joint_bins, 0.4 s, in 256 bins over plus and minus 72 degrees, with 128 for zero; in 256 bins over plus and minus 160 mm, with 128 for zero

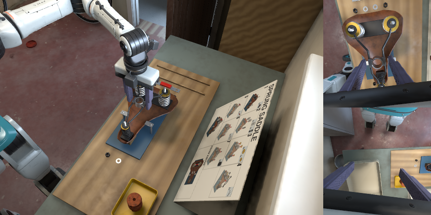R joints 130 14 -91 94 -51 96 -98, 342 -6 389, 0 0 -100, 0 100 0, 128. L joints 70 88 -68 105 90 -93 -63, 372 484 161, 0 0 -100, 98 18 0, 62. Torso joints 384. Base. Camera 746 100 870, -34 47 -81, 79 61 2

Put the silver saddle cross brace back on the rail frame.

128 128 128 128 128 128 128 255 131 131 134 120 130 119 117 116 128 128 128 128
